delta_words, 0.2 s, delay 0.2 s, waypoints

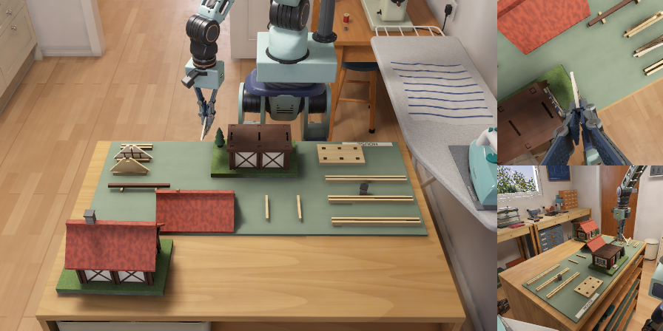R -123 904 1248, -1 100 -1, -97 -1 26, 4. Base. Camera 1069, 0 66 75, 100 0 0

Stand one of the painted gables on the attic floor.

R right 45 up 11 near 11 tipaway 1 ccw 11 close 4 B500500500
